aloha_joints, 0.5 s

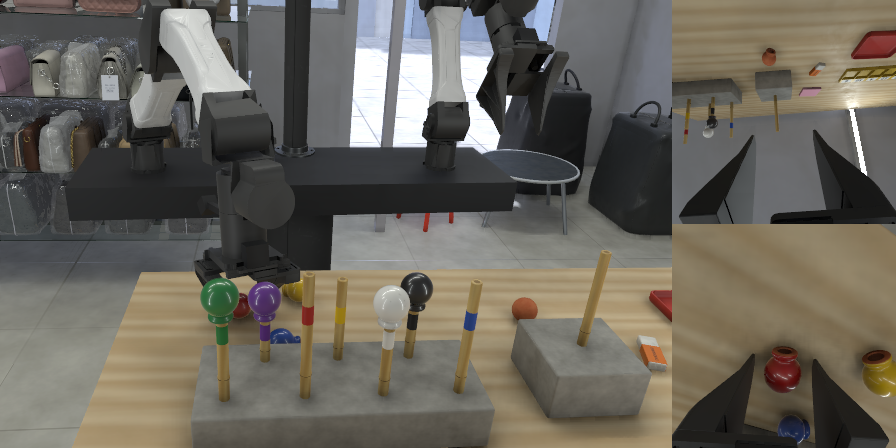R joints 20 54 62 54 91 2, 508 -136 814, 17 4 -99, -30 95 -1, 58. L joints 0 -26 126 27 89 0, 384 295 1033, 80 -2 -60, 2 100 0, 58. Camera 1199 -141 1252, -89 18 -41, 17 98 5
[0.009, -0.460, 2.201, 0.471, 1.560, -0.003, 0.77, 0.354, 0.937, 1.090, 0.943, 1.588, 0.043, 0.77]

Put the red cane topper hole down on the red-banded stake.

[0.009, -0.460, 2.201, 0.471, 1.560, -0.003, 0.77, 0.354, 0.937, 1.093, 0.939, 1.586, 0.044, 0.31]
